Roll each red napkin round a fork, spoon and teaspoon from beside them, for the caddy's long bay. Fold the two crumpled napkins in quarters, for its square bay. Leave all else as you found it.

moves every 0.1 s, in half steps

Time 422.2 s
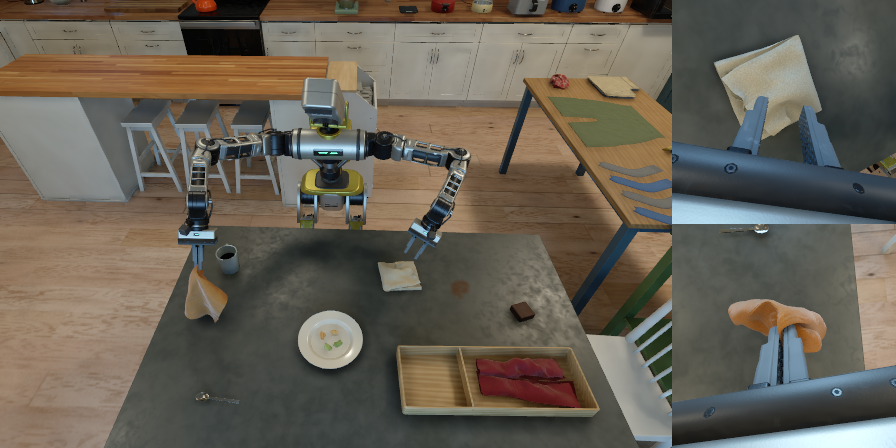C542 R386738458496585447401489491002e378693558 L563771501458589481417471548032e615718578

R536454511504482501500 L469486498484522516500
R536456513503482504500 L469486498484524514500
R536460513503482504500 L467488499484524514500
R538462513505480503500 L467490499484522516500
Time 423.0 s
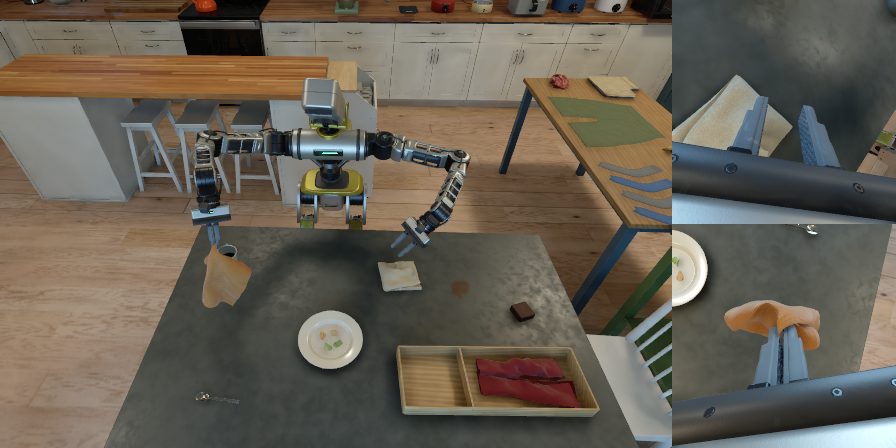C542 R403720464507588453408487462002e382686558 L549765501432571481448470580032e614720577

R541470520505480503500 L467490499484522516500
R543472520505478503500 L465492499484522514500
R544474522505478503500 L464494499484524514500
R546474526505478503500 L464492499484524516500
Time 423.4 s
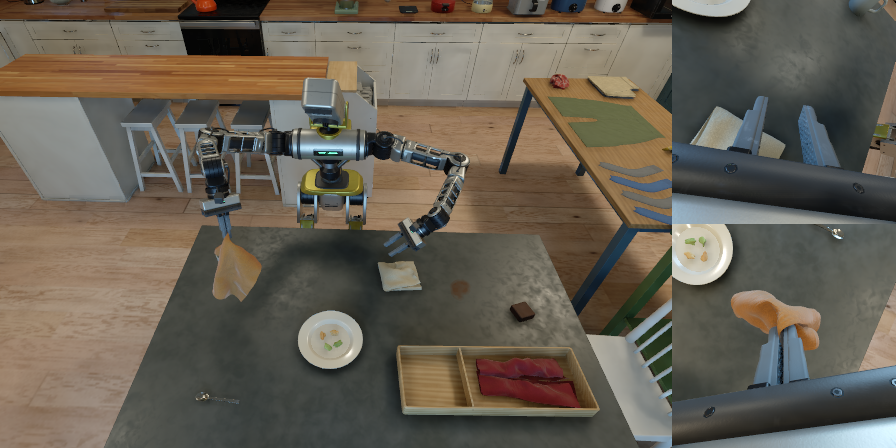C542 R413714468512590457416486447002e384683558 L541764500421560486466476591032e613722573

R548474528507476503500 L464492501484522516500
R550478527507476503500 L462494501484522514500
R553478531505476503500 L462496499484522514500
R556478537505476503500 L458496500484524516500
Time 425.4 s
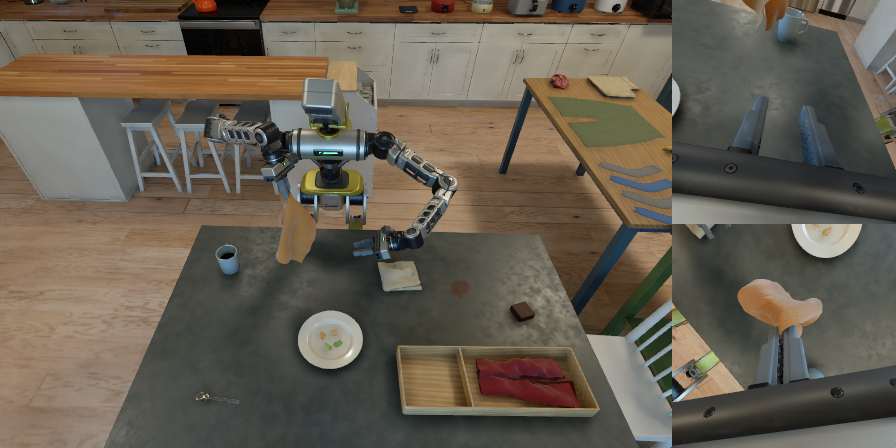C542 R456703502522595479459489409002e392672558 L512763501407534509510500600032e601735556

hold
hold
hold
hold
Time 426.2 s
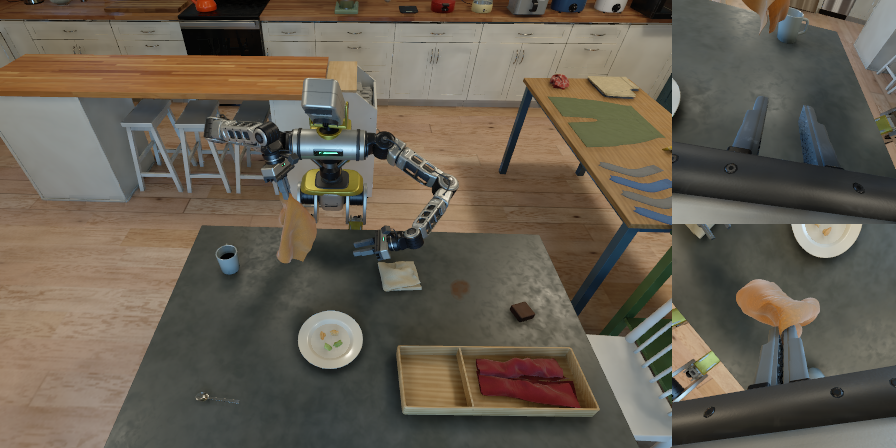C542 R456703502522595479459489409002e392672558 L512763501407534509510500600032e601735556

hold
hold
hold
hold
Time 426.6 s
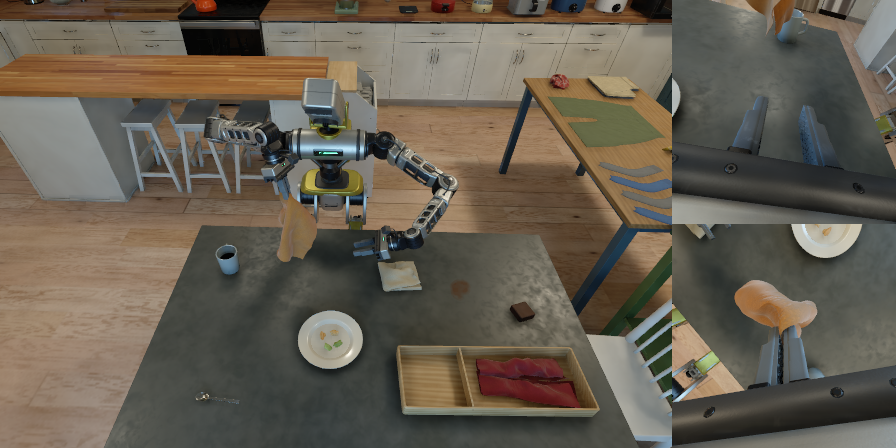C542 R456703502522595479459489409002e392672558 L512763501407534509510500600032e601735556

hold
hold
hold
hold
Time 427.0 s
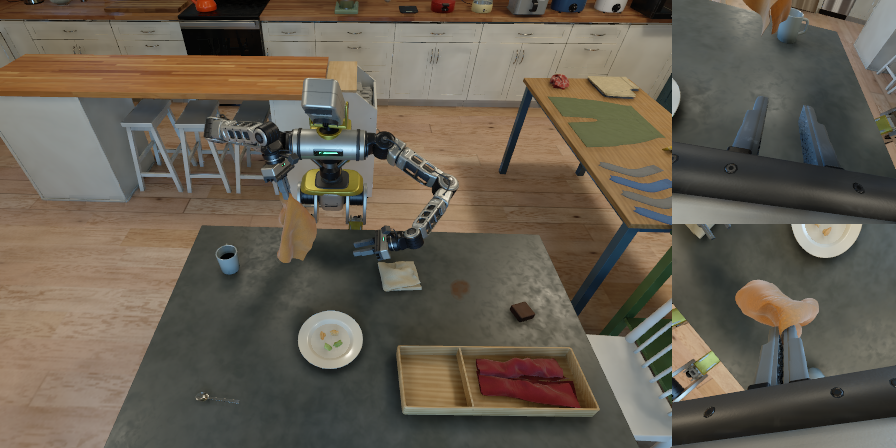C542 R456703502522595479459489409002e392672558 L512763501407534509510500600032e601735556

hold
L490500501500496502495
L478498501500492502500
L465498499499488504495
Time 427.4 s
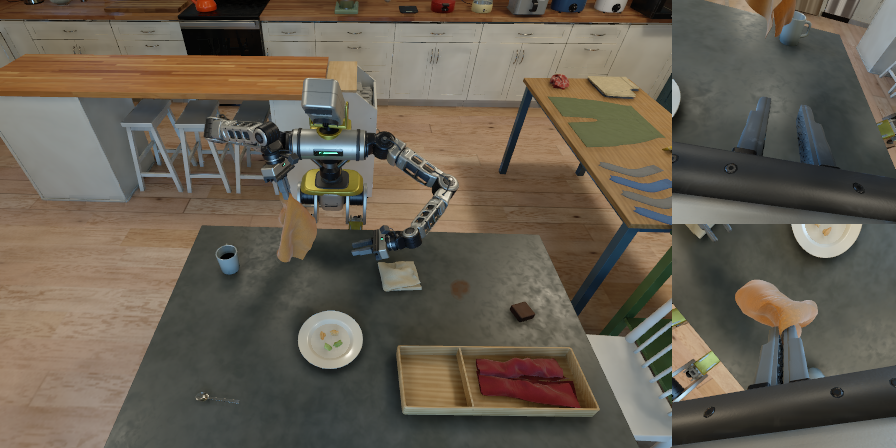C542 R456703502522595479459489409002e392672558 L509763501406534506507500600027e601735557

L457498498499482506500
L453498499499480508495e500504502
L455496496499478508500
L455496494499478508500
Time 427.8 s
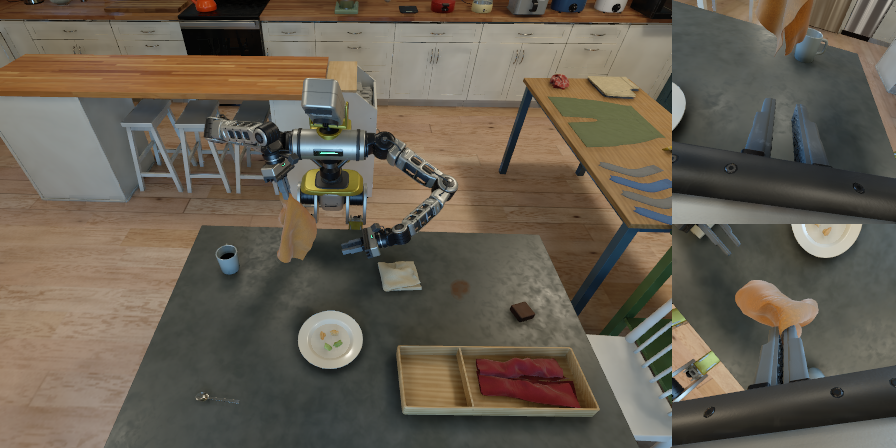C542 R456703502522595479459489409002e392672558 L499762500404528492492501600018e601736557

L455498494499478508500
L454496492499478506500
L456496490499478506500
L456496490497480508500
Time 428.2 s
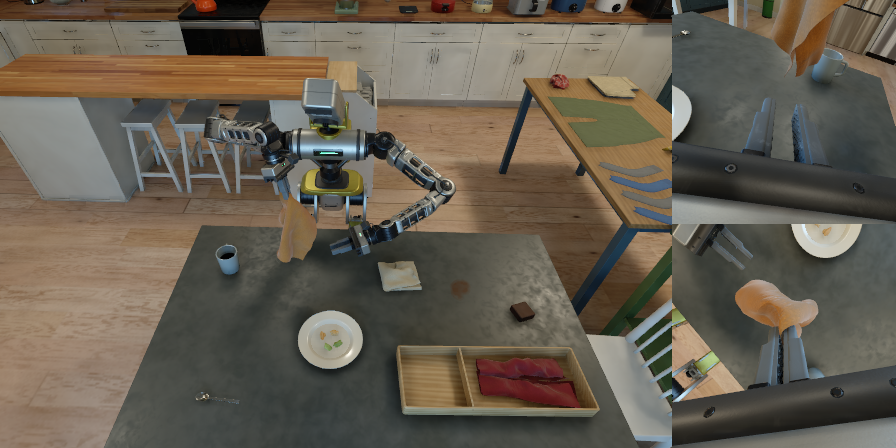C542 R456703502522595479459489409002e392672558 L489761499406523476475501597018e598738555

L456498490499482506500
L456498490499484506500
L458500488499486506500
L458502488498490502500
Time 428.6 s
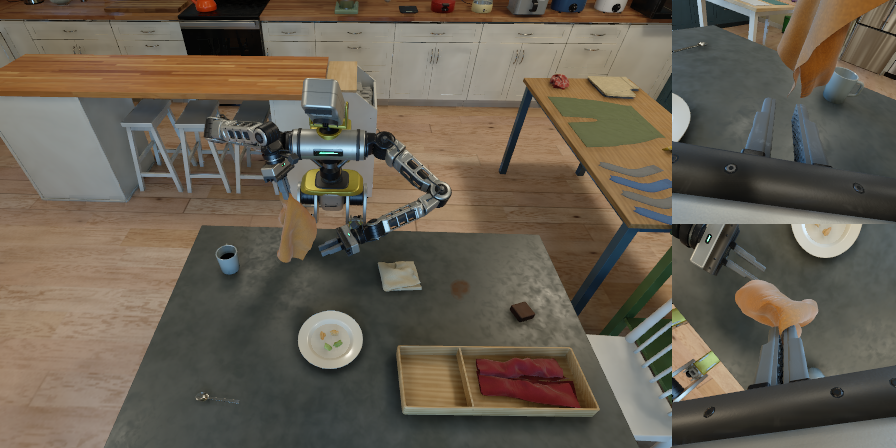C542 R456703502522595479459489409002e392672558 L480761496408518464464500593018e593738549

L458502486500494500500
L466504487
L477504491500500500500
L489502495
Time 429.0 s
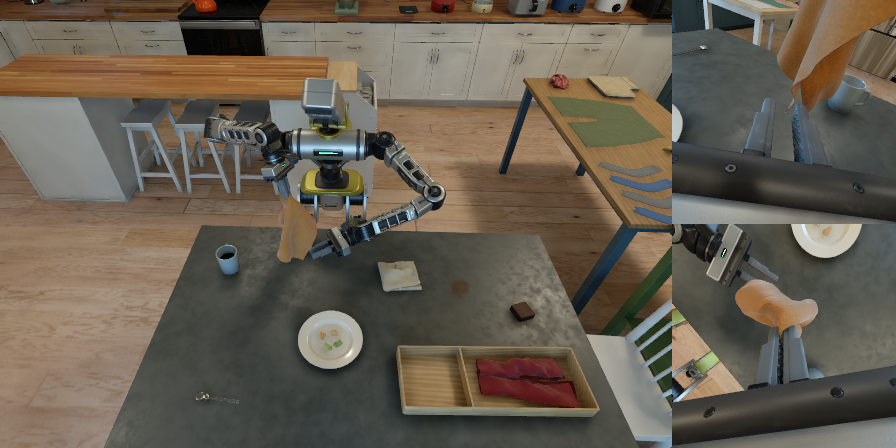C542 R456703502522595479459489409002e392672558 L472762494409518462461500592018e586735542

hold
hold
L498504500500502500500
L494506499
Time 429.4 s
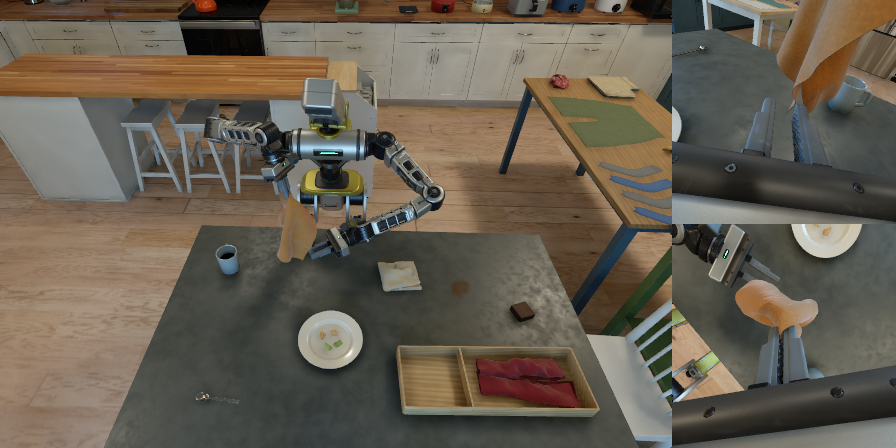C542 R456703502522595479459489409002e392672558 L472762494409518462461500592018e586736542

L489508495500504500500
L487508494500506500500
L485508496500508500500
L485506494500508500500
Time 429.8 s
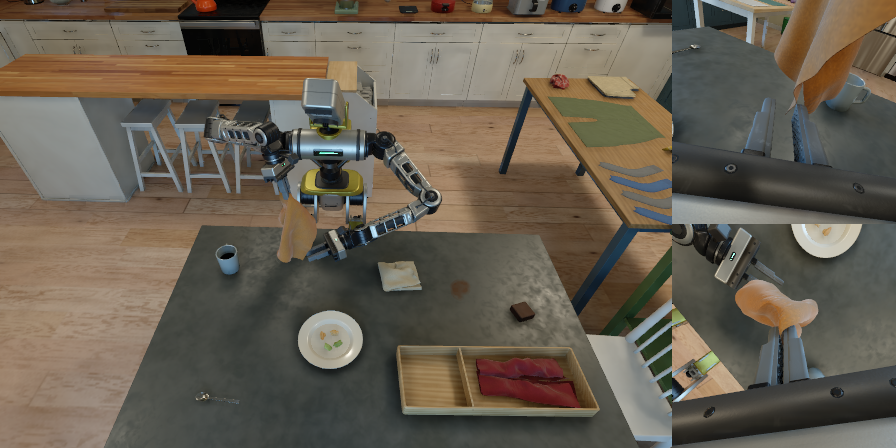C542 R456703502522595479459489409002e392672558 L469764493407517466466500594018e583741542

L485504492500506502500
L485504494500506502500
L487504492500508500500e483510494
L487502492e483504492
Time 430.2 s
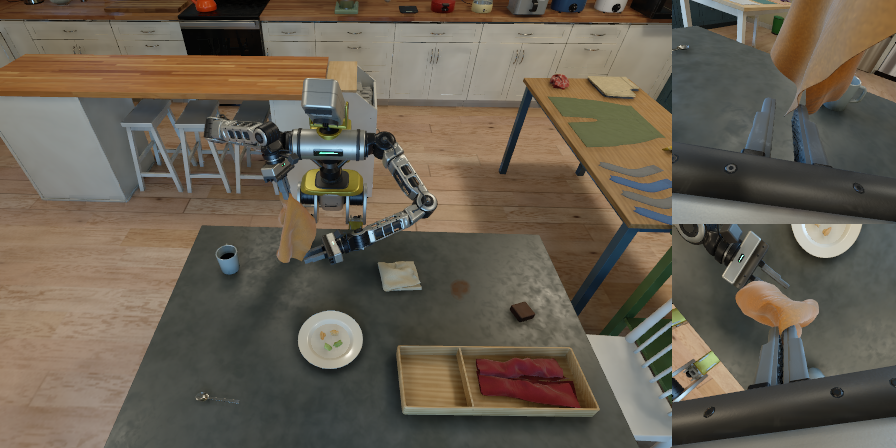C542 R456703502522595479459489409002e392672558 L466765491406517471470500595018e579745542

L489502491500504500500e485506494
L491502495500504500500e489506495
Le493502497
hold
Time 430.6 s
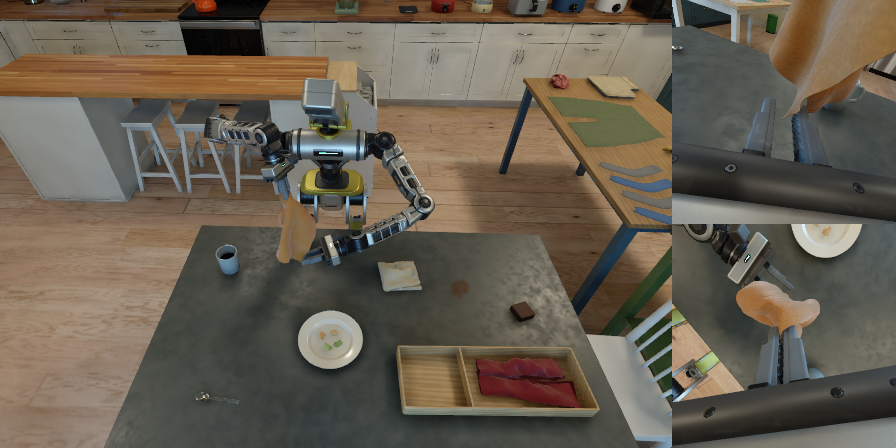C542 R456703501522595479459489409002e392672558 L463765490405517474474500596018e577746541

L500500500
hold
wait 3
L498500500500500500482
L494500499
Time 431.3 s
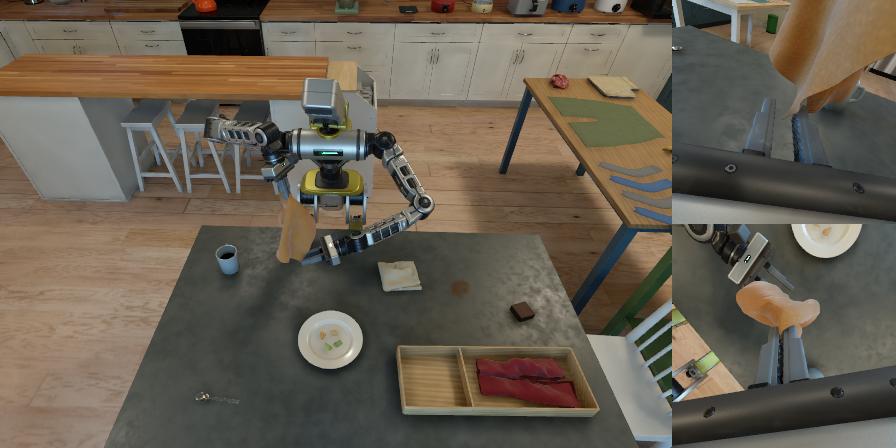C542 R456703502522595479459489409002e392672558 L463765490405517474473500596004e577746541

L492502499
hold
L498500500
hold
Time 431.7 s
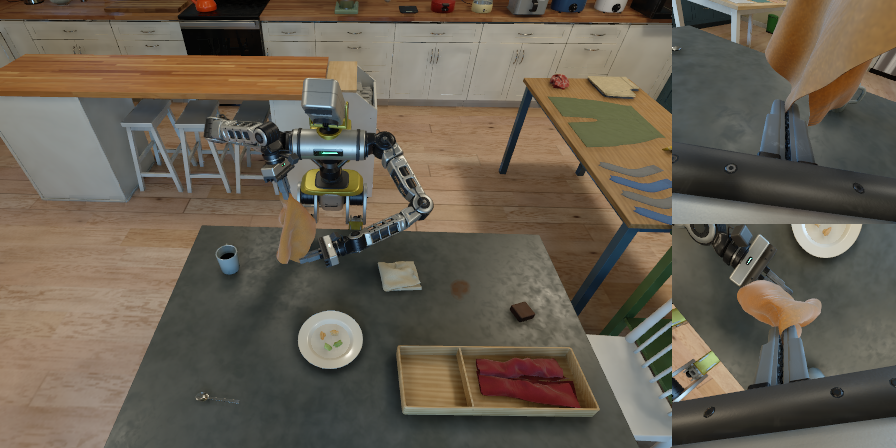C542 R456703502522595479459489409002e392672558 L462765490405517474473500596002e576746540

L500500500
hold
hold
hold
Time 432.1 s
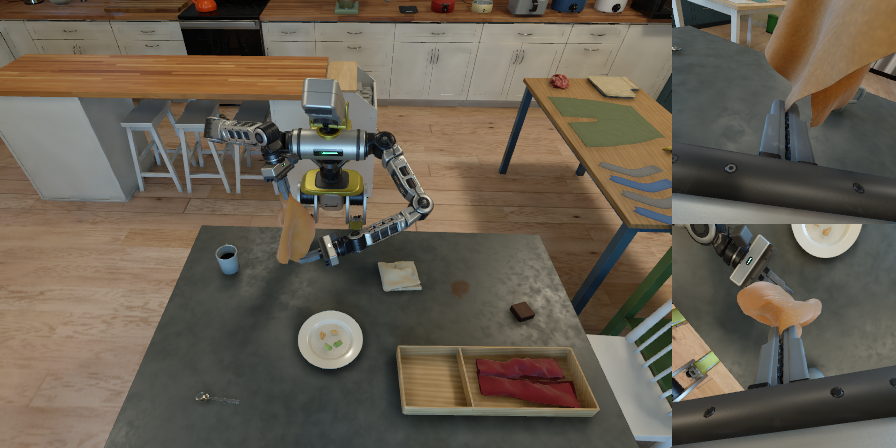C542 R456703502522595479459489409002e392672558 L462765490405517474473500596002e576746540

R498502500 L514498502
R496506501 L529492506500500498500
R492510501 L544484512499502494500
R490512503 L553476515500504488500
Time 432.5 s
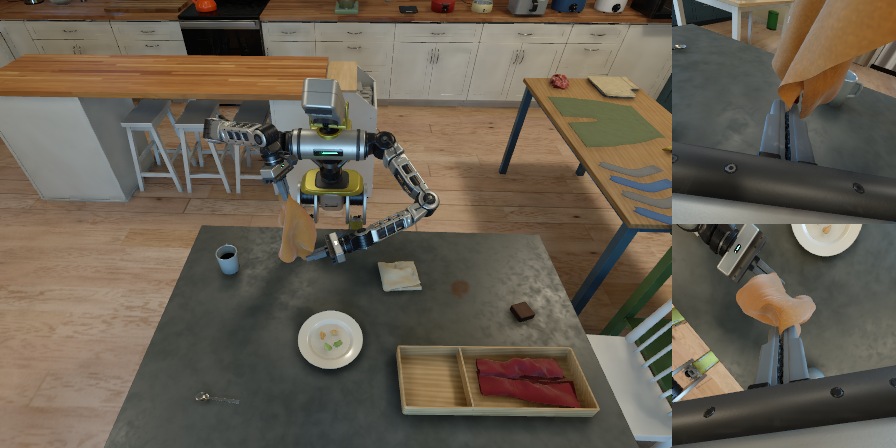C542 R455704502522595479459489409002e391673559 L468763491405519474474501596002e581743542

R488514504499498496500 L555470517501504480500
R490514503499496494500 L551466517500504474500
R489516506499494494500e479510511 L546464514500506472500
R491516505499494494500 L544464512500506472500
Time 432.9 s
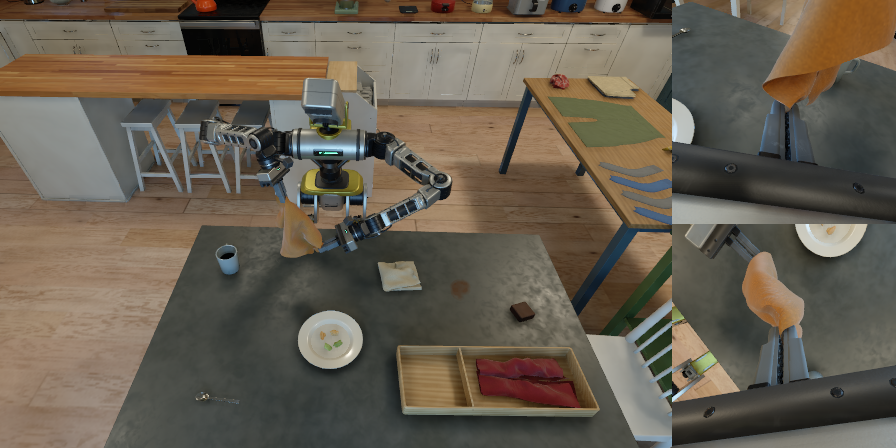C542 R453708503526594479462490408002e387675560 L481755495410538478478506597002e591722542

R491514505499492492500 L540464513500506472500
R491514505499492492500 L536462513500506472500e508412511
R493516505499492492500 L532460512500506472500
R493514505499492490500 L530458510500506472500
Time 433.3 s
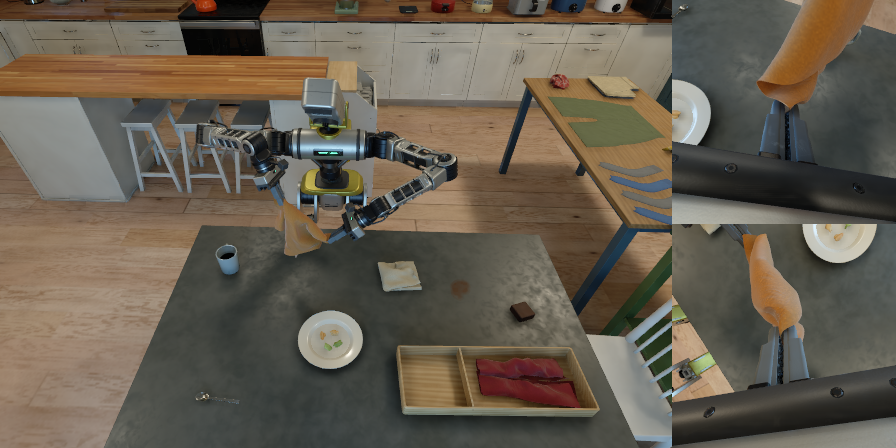C542 R451711504533592480467491406002e382679562 L489747497419556481484510598002e593703545

R492514503499492490500 L528458510500506472500
R492516503499494492500 L526456511500504472500
R493516505499494492500 L525454509500504472500
R493516505499492490500 L523452509500506472500
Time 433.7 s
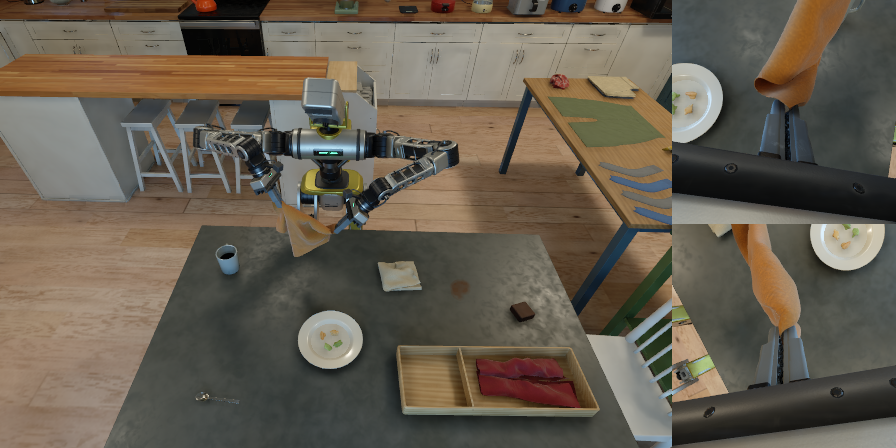C542 R450714505540590480470492405002e378684564 L494738499431570483489512599002e592692547

R495518505499492490500 L517448508500506472500e479448507
R494518503499492492500 L515444508500506472500e473444508
R494516503499492492500 L511442507500506472500
R496516503499492492500 L507442505501504476500
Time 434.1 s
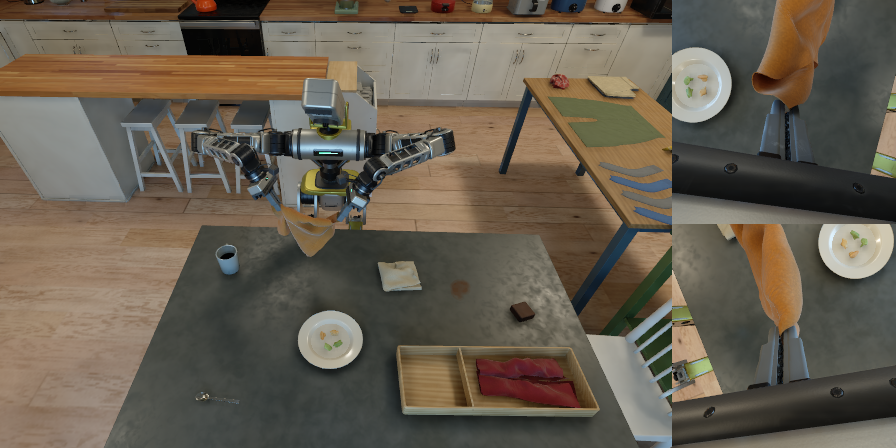C542 R448718506548586482476493403002e375689566 L498724501449585486497514599002e587680549

R498514502499494494500 L503450504499504482500
R498510500499496496500 L500464502498502488500
R500506500 L500482500499502494500
L498494500
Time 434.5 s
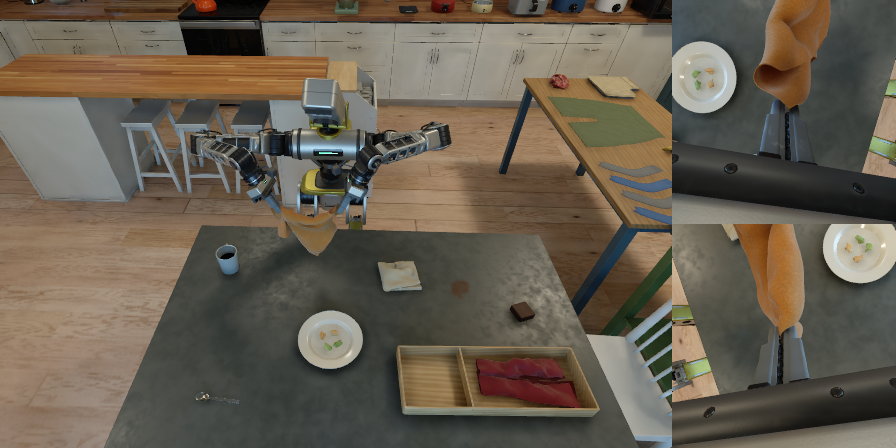C542 R448720506550585483479493402002e373691567 L498718501456589487499515599002e582675549

hold
hold
hold
hold
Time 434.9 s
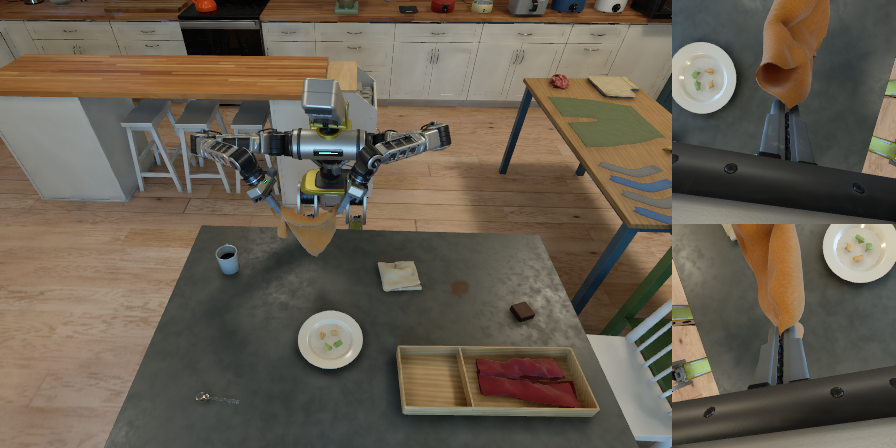C542 R448720506550585483479493402002e373691567 L498718502455588487500515599002e582675549

hold
hold
hold
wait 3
R500500500500500500540
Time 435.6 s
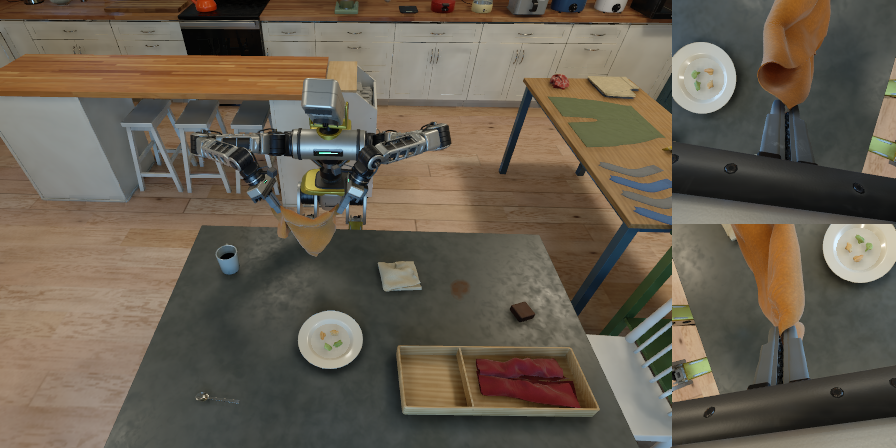C542 R448720506550585483479493402002e373691567 L498718502455588487500515599002e582675549

R500500500500500500540
R500500500500500500540
hold
hold
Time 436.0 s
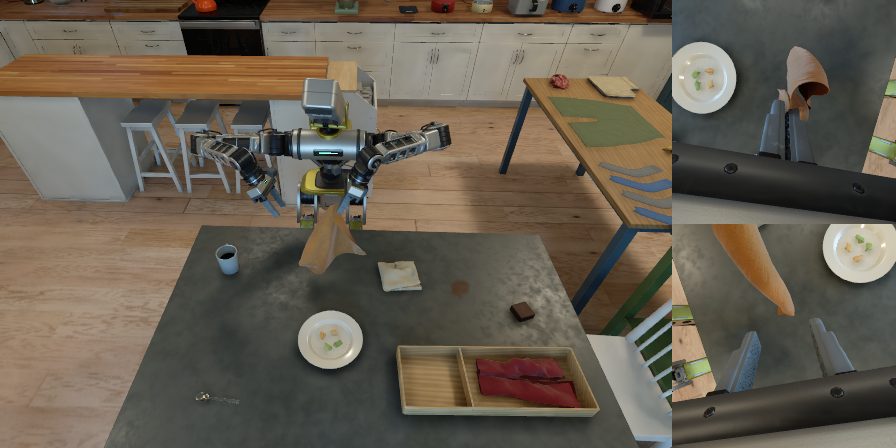C542 R448720506550585483479493402050e373691567 L498718502455588487500515599002e582675549

hold
hold
R492492501
R480484505
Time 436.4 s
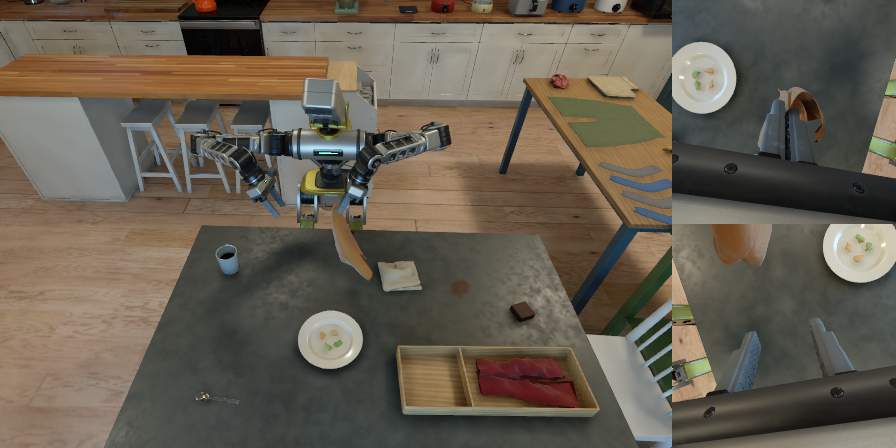C542 R447720506550585483479493402050e373691567 L498718501455588487499515599002e582675549

R469484508499500494500 L500494502
R461490512501498490500 L499486504502500498500
R467508511500496484500 L497480507503500490500
R483526506499494478500 L497478508504500483500e468470502
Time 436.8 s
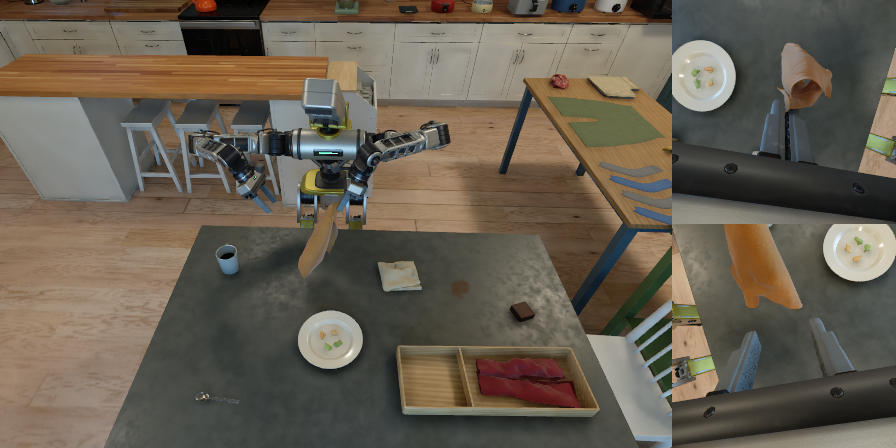C542 R440718508557581484480494402050e368695572 L498715502458590488500514599002e580673549

R497542505500494474500 L497476508503500481500e462466501
R507548505500494474500 L499476506505502479500
R513552504498494474500 L499478506505502479500
R514556502498494474500 L499478506505500479500
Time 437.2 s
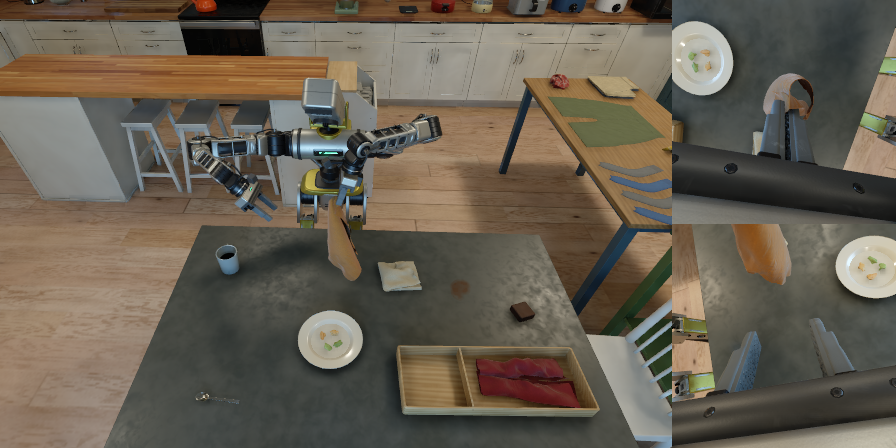C542 R441727509570570486483497401050e364704577 L497711504471595491502510599002e572667549

R516556502498494474500 L499476506505500479500
R520556501498494474500 L499476506505502479500
R524556501501494476500e500522498 L499478506505502479500
R526554500501494478500e503524490 L499478506503502481500
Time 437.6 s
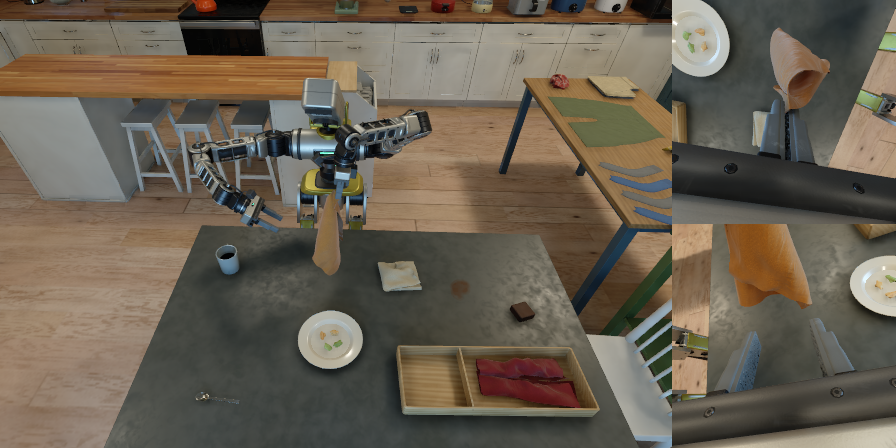C542 R446741509585552490488500401050e363711578 L497705505488599495504506600002e562663548

R528552500499494480500e504530487 L499478504503500481500
R530552500499496480500e508532483 L498478502503500481500
R534552499499496480500 L498478502504502483500
R536548499499496482500 L500478502504502485500
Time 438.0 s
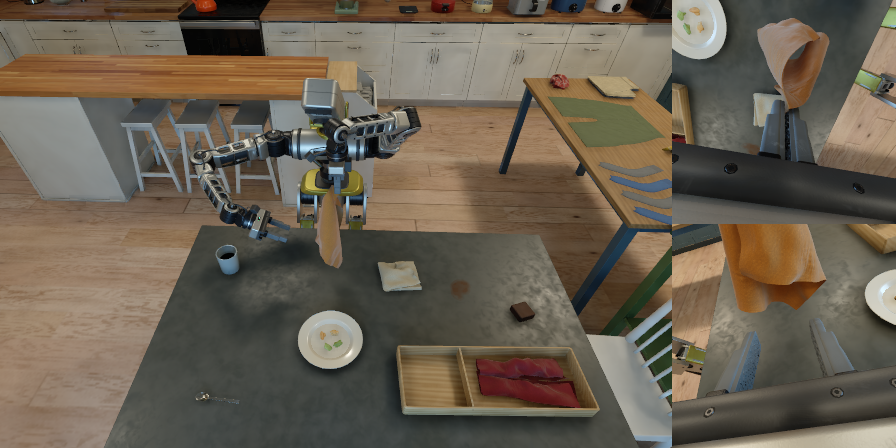C542 R453753509592538493492501400050e365718574 L497700506502600498506502600002e553660549

R532538499498496486500 L500482502502500488500
R524528501499498490500 L500486502503500492500
R514514500 L500492502501500496500
R506504499 L500498500
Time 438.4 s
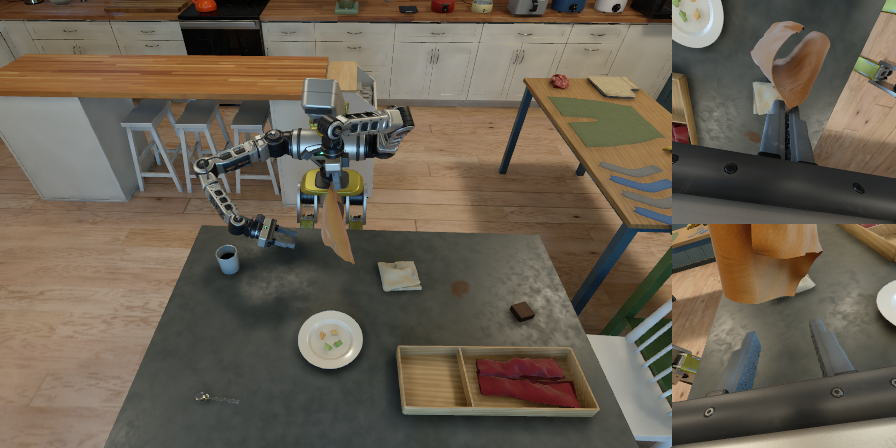C542 R458759509595531494494501400050e367723570 L497697506508600499506500600002e548660549

hold
hold
hold
hold
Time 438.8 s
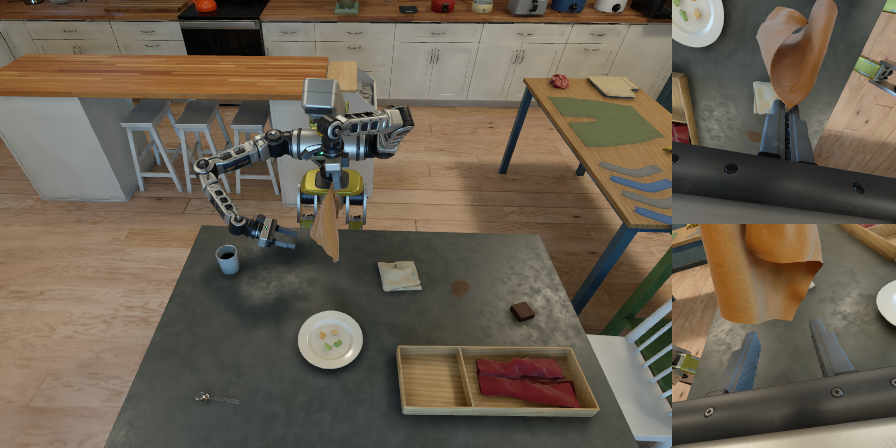C542 R458759509595531494494501400050e367723570 L497697506509600499506500600002e548660549

hold
hold
hold
hold
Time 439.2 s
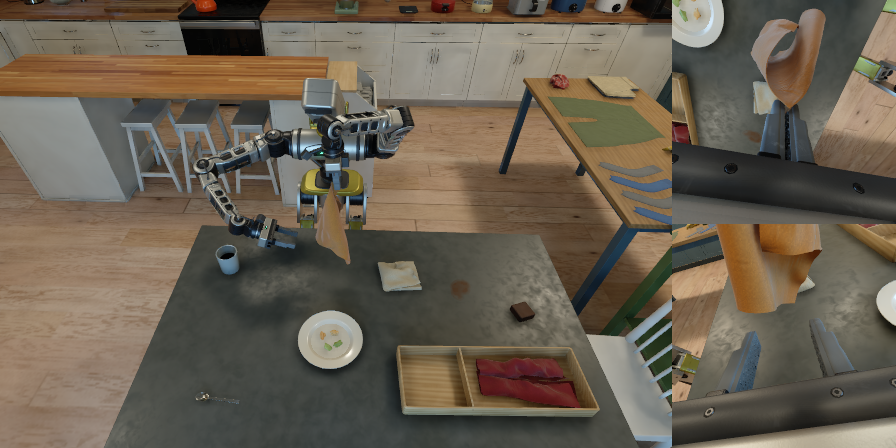C542 R458759509595531494494501400050e367723570 L497697506509600499506500600002e548660549

hold
hold
hold
hold
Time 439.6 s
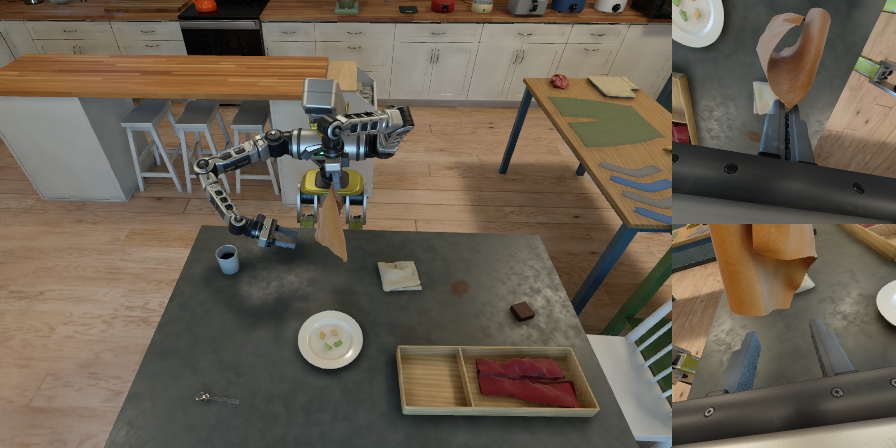C542 R458759509595531494494501400050e367723570 L497697506508600499506500600002e548660549

hold
hold
hold
hold
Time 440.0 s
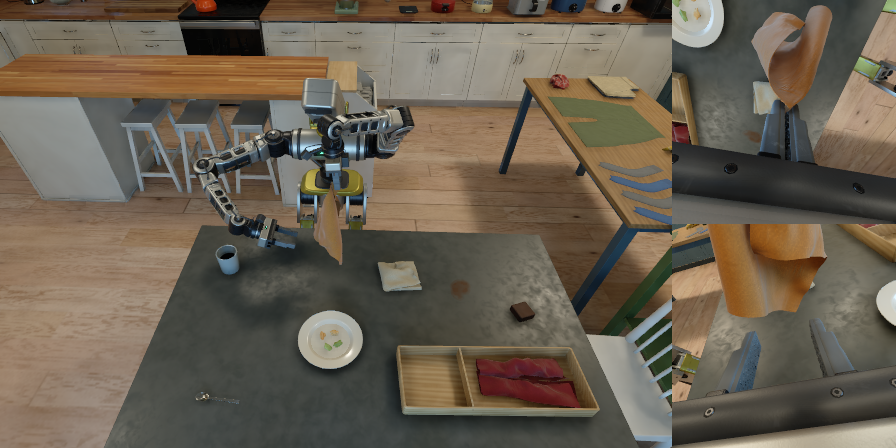C542 R458759509595531494494501400050e367723570 L497697506508600499506500600002e548660549

hold
hold
hold
hold
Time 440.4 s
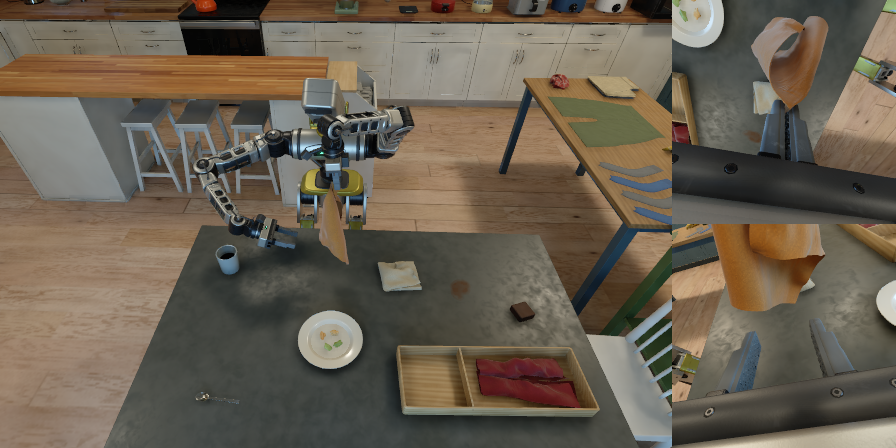C542 R458759509595531494494501400050e367723570 L497697506508600499506500600002e548660549

hold
hold
hold
hold
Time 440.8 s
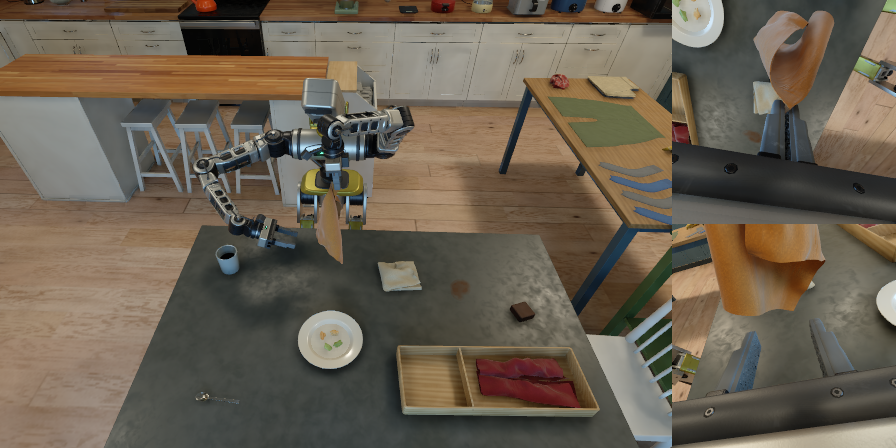C542 R458759509595531494494501400050e367723570 L497697506508600499506500600002e548660549

hold
hold
hold
hold
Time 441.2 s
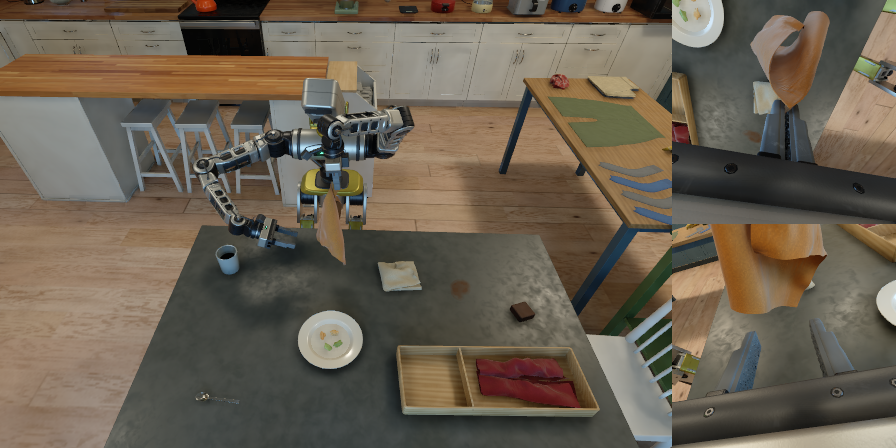C542 R458759509595531494494501400050e367723570 L497697506508600499506500600002e548660549

hold
hold
hold
hold
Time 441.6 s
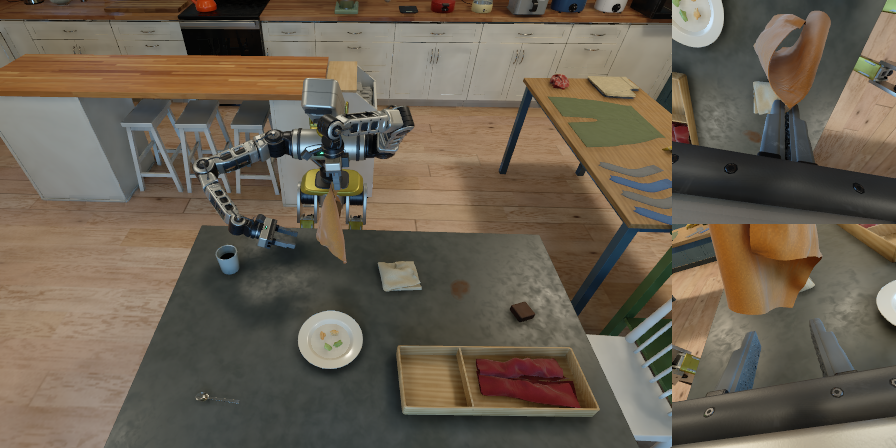C542 R458759509595531494494501400050e367723570 L497697506508600499506500600002e548660549

hold
hold
hold
hold
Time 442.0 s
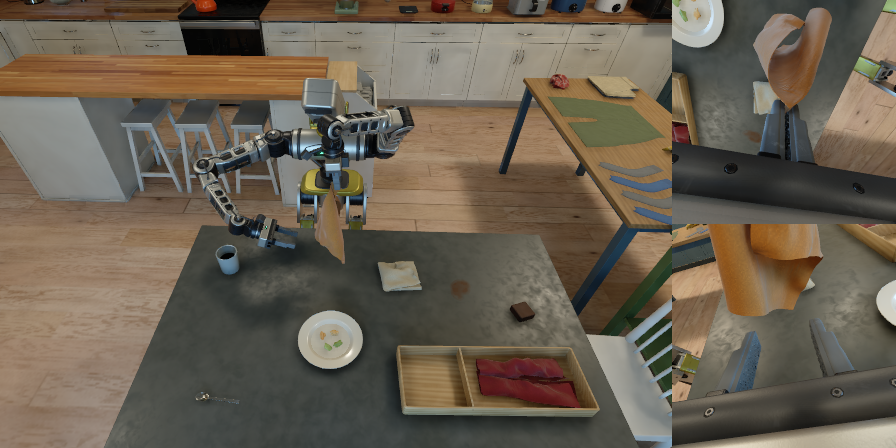C542 R458759509595531494494501400050e367723570 L497697506508600499506500600002e548660549

hold
hold
hold
hold
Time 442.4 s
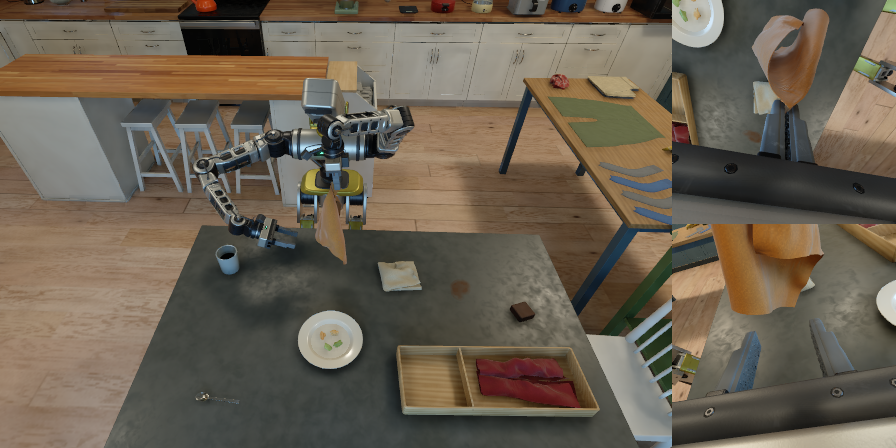C542 R458759509595531494494501400050e367723570 L497697506508600499506500600002e548660549

hold
hold
hold
hold
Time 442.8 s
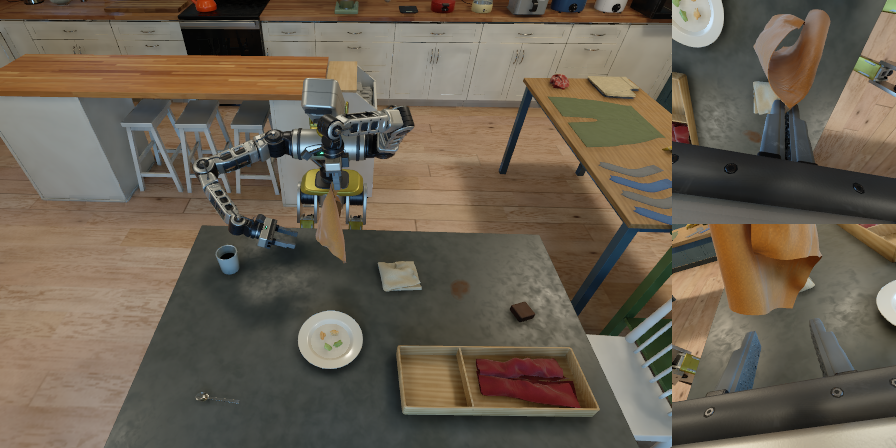C542 R458759509595531494494501400050e367723570 L497697506508600499506500600002e548660549

hold
hold
hold
hold
